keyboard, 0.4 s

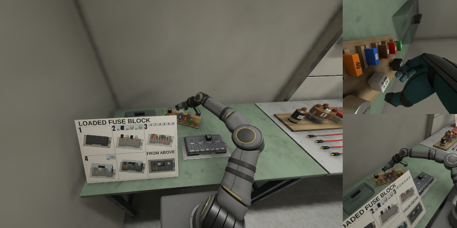R 77 517 648, 5 82 57, -100 0 9, 34, tips 13 16 105, 18 63 105, 3 62 105. Base. Camera 591, 0 66 75, 100 0 0

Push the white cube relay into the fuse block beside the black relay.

> f4 thumb 0 -1 0 index 0 1 0 middle 0 1 0
